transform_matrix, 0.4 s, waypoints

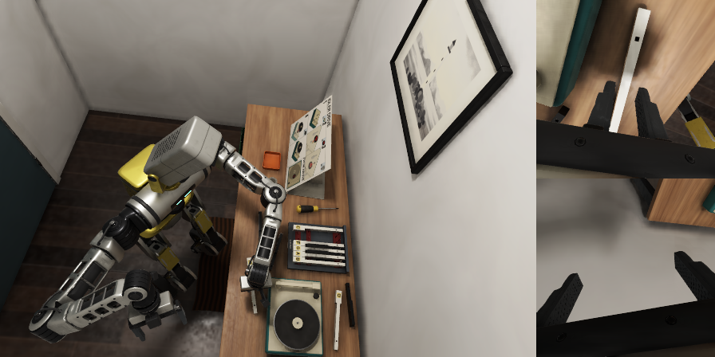R 357 -343 315, 40 -15 -91, 53 85 9, 110. L 475 -37 57, 0 0 -100, -70 -71 0, 25. Base. Camera 581 -343 1404, -23 47 -85, 80 59 11
right matrix: -0.752 0.528 0.396 0.357 0.512 0.845 -0.154 -0.343 -0.416 0.087 -0.905 0.315; gripper: 0.110
left matrix: 0.713 -0.702 -0.002 0.475 -0.702 -0.713 -0.005 -0.037 0.002 0.004 -1.000 0.057; gripper: 0.025
base: 0.000 0.000 0.000

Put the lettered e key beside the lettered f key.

left matrix: 0.712 -0.702 -0.002 0.475 -0.702 -0.712 -0.005 -0.038 0.002 0.004 -1.000 0.030
